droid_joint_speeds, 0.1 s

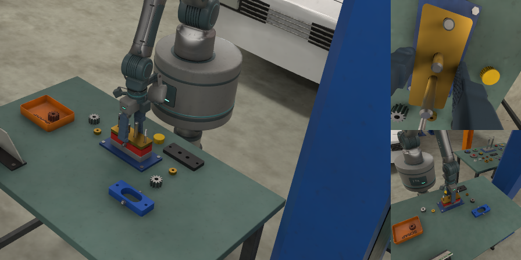R joints -28 37 117 3 30 -77, 429 217 77, -9 -2 -100, -97 -20 10, 56. Torso joints 244. Base. Camera 1369 1477 1170, -57 -60 -56, -77 62 12

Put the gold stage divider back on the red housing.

[-0.01, 0.07, -0.02, 0.01, -0.05, 0.01, 0.49, 0.000, 0.000, 0.000, 0.00]
